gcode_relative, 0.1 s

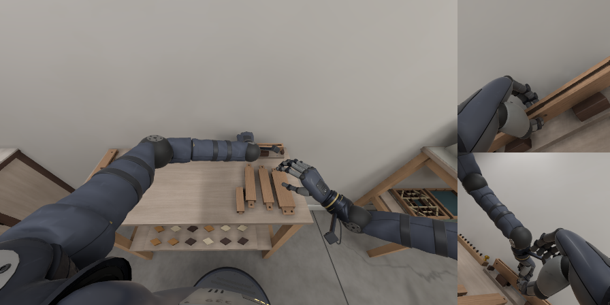R 463 -106 170, 47 73 -50, 27 42 87, 57, tips 15 11 125, 21 83 126, 4 83 125, -12 84 122, -28 86 109. L 689 39 72, 38 7 -92, -90 -20 -38, 18, tips 14 -31 125, 24 -64 125, 6 -64 125, -11 -43 56, -22 -42 51. Base. Head 12 47. Camera 129 16 618, 67 14 -73, 21 -98 0

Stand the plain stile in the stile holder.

T1 G91 G1 X0.0 Y0.0 Z0.0 A0.0 B0.0 C0.0 S57.6
T2 G91 G1 X1.8 Y0.0 Z-0.4 A-0.5 B2.3 C0.0 S3.1
